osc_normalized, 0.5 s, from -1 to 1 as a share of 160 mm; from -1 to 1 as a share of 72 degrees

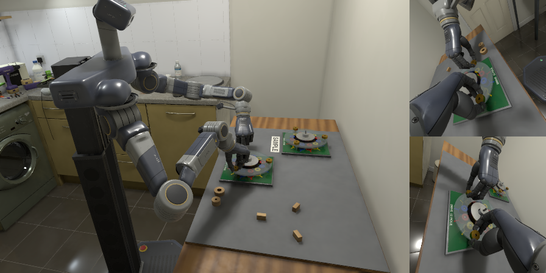R 443 -59 74, 0 0 -100, 74 68 0, 16, tips 15 32 124, 24 64 125, 5 62 124, -10 41 58, -22 41 53. L 482 86 74, 0 0 -100, 9 100 0, 17, tips 17 -31 124, 23 -63 125, 5 -63 124, -10 -41 57, -21 -41 52. Base. Camera 345 -1016 707, -1 89 -45, 100 -2 -6

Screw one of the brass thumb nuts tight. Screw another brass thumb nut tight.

[-0.001, 0.003, 0.003, 0.002, -0.006, -0.617, 0.97, 0.000, -0.008, 0.008, 0.000, 0.000, 0.000, 0.000, 0.000, 0.000, 0.001, 0.006, -0.006, 0.001, 0.005, -0.008, -0.003, 0.000, 0.000, -0.005, -0.002, -0.546, 0.96, 0.000, 0.000, 0.000, 0.000, 0.000, 0.000, 0.000, 0.000, 0.000, -0.002, -0.009, -0.007, 0.000, 0.000, 0.000, 0.000, 0.000, 0.000]
